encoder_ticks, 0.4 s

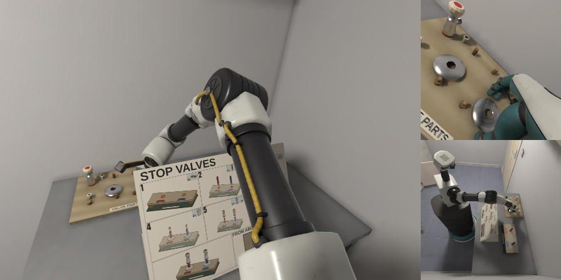R joints -49 140 77 -61 11 -144, 580 -429 886, 1 0 -100, 94 -35 1, 66, tips 15 6 124, 24 88 125, 7 87 125, -10 40 66, -22 39 59. Torso joints 280. Base. Head -55 26. Camera 89 -79 1406, 48 -73 -48, -81 -58 7
1495,3635,2923,1350,2176,412,66,15,6,124,24,88,125,7,87,125,-10,40,66,-22,39,59,280,0,0,2048,1424,2343

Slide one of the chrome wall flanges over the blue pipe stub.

1490,3636,2922,1357,2175,406,56,15,12,124,24,83,125,7,82,125,-10,40,66,-21,38,59,280,0,0,2048,1425,2343
